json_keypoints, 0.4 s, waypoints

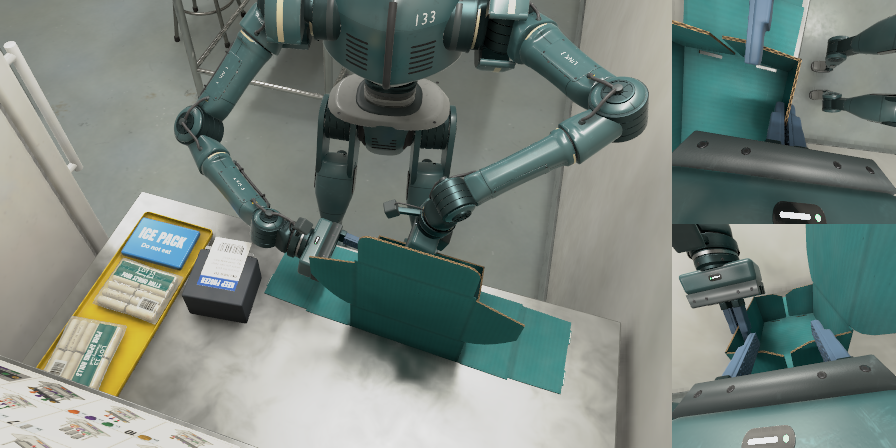R 499 7 97, 20 97 -15, 98 -20 2, 73. L 430 79 63, -8 -30 -95, -98 21 2, 2. Base. Camera 1072 44 1005, -59 -10 -80, -15 99 -1
{"right": {"points": [474.8, -108.9, 115.3, 453.8, 16.6, 96.1, 544.5, -2.2, 97.8]}, "left": {"points": [440.1, 115.6, 176.8, 419.4, 81.9, 63.0, 441.4, 77.1, 62.6]}, "base": [0.0, 0.0, 0.000]}

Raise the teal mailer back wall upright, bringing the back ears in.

{"right": {"points": [471.9, -108.7, 111.6, 451.3, 16.6, 91.2, 542.1, -2.9, 90.9]}, "left": {"points": [441.4, 115.5, 200.5, 414.6, 83.1, 86.7, 449.3, 76.0, 86.1]}, "base": [0.2, 0.1, 0.000]}
